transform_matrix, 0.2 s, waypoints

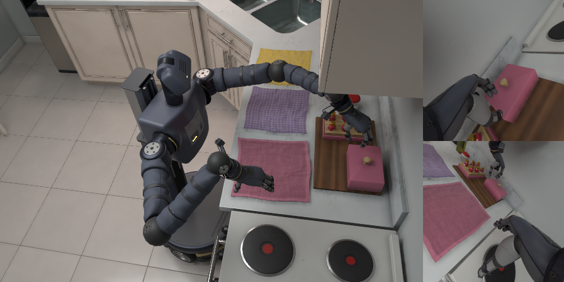R 469 -221 1082, 0 0 -100, 82 58 0, 96, tips 15 -12 123, 21 106 124, 4 106 125, -13 107 122, -28 104 102. L 754 139 1037, 11 -3 -99, -97 23 -12, 37, tips 15 -20 124, 24 -73 125, 7 -73 125, -10 -40 66, -21 -39 60. Base. Camera 752 -866 2196, -35 54 -77, 90 42 -11
right matrix: -0.577 0.817 -0.002 0.469 0.817 0.577 -0.003 -0.221 -0.001 -0.003 -1.000 1.082; gripper: 0.096; thumb: 0.015 -0.012 0.123; index: 0.021 0.106 0.124; middle: 0.004 0.106 0.125; ring: -0.013 0.107 0.122; little: -0.028 0.104 0.102
left matrix: -0.232 -0.966 0.114 0.754 -0.973 0.230 -0.030 0.139 0.003 -0.117 -0.993 1.037; gripper: 0.037; thumb: 0.015 -0.020 0.124; index: 0.024 -0.073 0.125; middle: 0.007 -0.073 0.125; ring: -0.010 -0.040 0.066; little: -0.021 -0.039 0.060
base: 0.000 0.000 0.000

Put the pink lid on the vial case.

right matrix: -0.577 0.817 -0.002 0.469 0.817 0.577 -0.002 -0.221 0.000 -0.003 -1.000 1.082
left matrix: -0.249 -0.958 0.140 0.775 -0.969 0.246 -0.036 0.118 0.000 -0.144 -0.990 1.037; ring: -0.010 -0.040 0.065; little: -0.021 -0.039 0.059
